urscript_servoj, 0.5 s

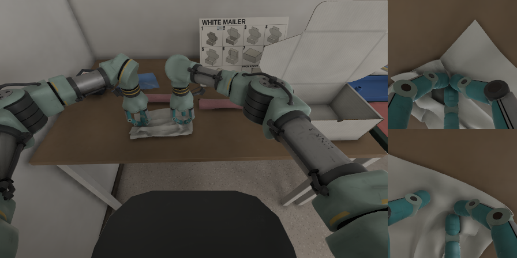R joints 82 -3 -90 52 115 -103 -92, 585 46 15, 0 0 -100, -100 0 0, 25, tips 0 -38 147, 10 5 146, -10 6 146. L joints 80 33 -87 79 -131 104 13, 578 216 15, 0 0 -100, 100 1 0, 4, tips 0 6 145, 9 -8 146, -10 -7 146. Torso joints 307. Base. Head 0 50. Camera 103 2 537, 64 0 -77, 0 -100 0
servoj([1.4287, -0.0556, -1.5689, 0.9141, 2.0065, -1.8004, -1.6086]) # right
rq_move(211) # right
set_thumb([0.000, -0.038, 0.147]) # right
set_index([0.010, 0.005, 0.146]) # right
set_middle([-0.010, 0.006, 0.146]) # right
servoj([1.3941, 0.5803, -1.5100, 1.3762, -2.2830, 1.8142, 0.2332]) # left
rq_move(248) # left
set_thumb([0.000, 0.006, 0.145]) # left
set_index([0.009, -0.008, 0.146]) # left
set_middle([-0.010, -0.007, 0.146]) # left
set_torso([0.307])
set_base([0.000, 0.000, 0.0000])
set_head([0.0007, 0.8728])

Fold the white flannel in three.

servoj([1.4255, -0.0570, -1.5695, 0.9095, 2.0050, -1.7986, -1.6111]) # right
rq_move(234) # right
set_thumb([0.000, -0.016, 0.147]) # right
set_index([0.011, 0.006, 0.147]) # right
set_middle([-0.010, 0.006, 0.147]) # right
servoj([1.3921, 0.5799, -1.5101, 1.3745, -2.2828, 1.8128, 0.2327]) # left
rq_move(255) # left
set_thumb([0.000, 0.000, 0.143]) # left
set_index([0.011, -0.006, 0.147]) # left
set_middle([-0.011, -0.006, 0.146]) # left
set_base([0.000, 0.000, 0.0004])
